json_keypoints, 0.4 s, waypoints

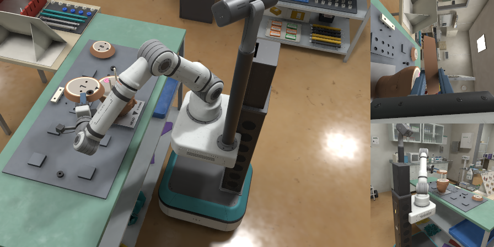R 483 273 259, 47 -88 -9, 5 -8 100, 25. Base. Camera -98 1051 1293, 14 -59 -79, -96 -26 3
{"arm": {"points": [426.4, 378.3, 270.5, 481.6, 274.7, 237.0, 483.8, 271.2, 281.5]}, "base": [0.0, 0.0, 0.000]}

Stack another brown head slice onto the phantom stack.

{"arm": {"points": [433.9, 326.6, 311.2, 487.2, 220.1, 288.5, 488.2, 218.8, 323.4]}, "base": [0.1, 0.0, 0.000]}
